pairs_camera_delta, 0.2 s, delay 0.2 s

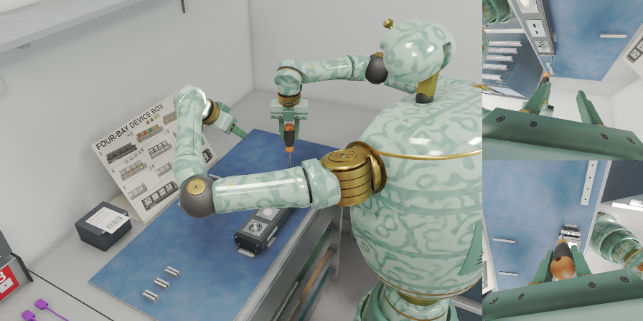R 154 -80 1325, 7 81 58, 98 5 -19, 33. L -16 -87 1229, 55 31 77, -68 -37 64, 55. Base. Camera 904, -8 -82 -56

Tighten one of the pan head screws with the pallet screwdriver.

R: position x=+0 y=+3 z=-1 rotation rx=+3.6 ry=+42.9 rz=+29.6 grip=-33 | L: position x=+0 y=+0 z=+0 | base forward=+0 left=+0 turn_left=+0.0
